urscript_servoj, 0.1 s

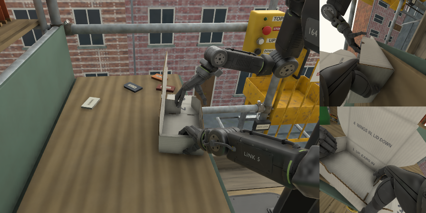R joints -15 15 2 120 21 -70 15, 397 -216 77, -6 25 -97, 100 -6 -8, 81, tips 13 -15 101, 18 90 104, 4 93 104, -11 93 100, -23 88 86. L joints 49 31 -96 90 41 -11 -25, 456 -20 40, 49 -20 -85, 11 98 -17, 6, tips 10 -24 105, 18 -41 104, 3 -44 105, -10 -46 102, -23 -48 92. Torso joints 841. Base. Camera 605 507 559, -10 -83 -56, -99 11 1
servoj([-0.2669, 0.2557, 0.0313, 2.0994, 0.3750, -1.2175, 0.2553]) # right
rq_move(0) # right
set_thumb([0.013, -0.015, 0.101]) # right
set_index([0.018, 0.090, 0.104]) # right
set_middle([0.004, 0.093, 0.104]) # right
set_ring([-0.011, 0.093, 0.100]) # right
set_little([-0.023, 0.088, 0.086]) # right
servoj([0.8561, 0.5420, -1.6679, 1.5727, 0.7161, -0.1997, -0.4432]) # left
rq_move(236) # left
set_thumb([0.010, -0.024, 0.105]) # left
set_index([0.018, -0.041, 0.104]) # left
set_middle([0.003, -0.044, 0.105]) # left
set_ring([-0.010, -0.046, 0.102]) # left
set_little([-0.023, -0.048, 0.092]) # left
set_torso([0.841])
set_base([0.000, 0.000, 0.0000])

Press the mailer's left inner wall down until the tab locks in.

servoj([-0.2649, 0.2556, 0.0326, 2.0927, 0.3824, -1.2152, 0.2544]) # right
rq_move(1) # right
set_index([0.018, 0.093, 0.102]) # right
set_middle([-0.003, 0.092, 0.104]) # right
set_ring([-0.001, 0.095, 0.099]) # right
set_little([-0.023, 0.089, 0.085]) # right
servoj([0.8582, 0.5383, -1.6932, 1.5410, 0.7302, -0.1429, -0.4520]) # left
rq_move(255) # left
set_thumb([0.013, -0.038, 0.101]) # left
set_index([0.017, -0.040, 0.103]) # left
set_middle([0.003, -0.043, 0.104]) # left
set_ring([-0.010, -0.044, 0.101]) # left
set_little([-0.023, -0.045, 0.092]) # left
set_base([0.000, 0.000, 0.0001])
